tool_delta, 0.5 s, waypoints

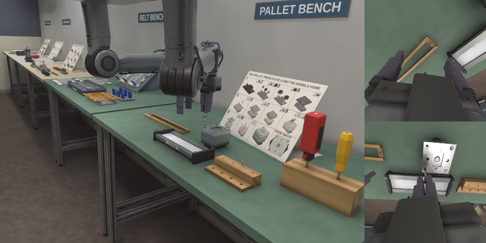R 99 259 1035, 0 100 -1, 78 -1 -63, 8. L 21 300 1191, 0 100 0, -37 0 -93, 92. Base. Camera 408, 1 29 96, 100 -4 0

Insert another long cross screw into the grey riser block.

R500501509500500500492 L500500500 B500500500
